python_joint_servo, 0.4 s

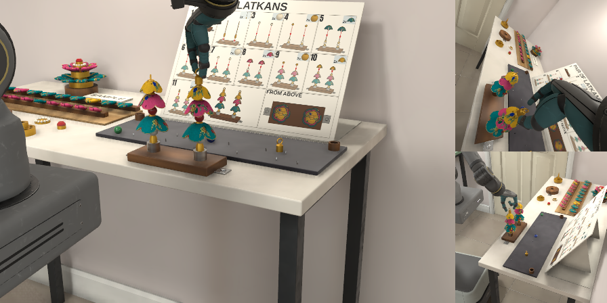R joints 12 15 -23 108 52 60 -104, 454 -118 176, 3 2 -100, 74 67 4, 15, tips 13 20 105, 12 59 105, 5 37 62. Torso joints 464. Camera -422 -512 344, 89 35 -31, 36 -93 0
arm.servo_j([0.209, 0.255, -0.399, 1.877, 0.910, 1.050, -1.807])
arm.gripper.move(0.015)
arm.move_thumb(0.013, 0.020, 0.105)
arm.move_index(0.012, 0.059, 0.105)
arm.move_middle(0.005, 0.037, 0.062)
torso.move(0.464)

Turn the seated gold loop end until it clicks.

arm.servo_j([0.142, 0.129, -0.410, 2.038, 0.916, 0.765, -1.551])
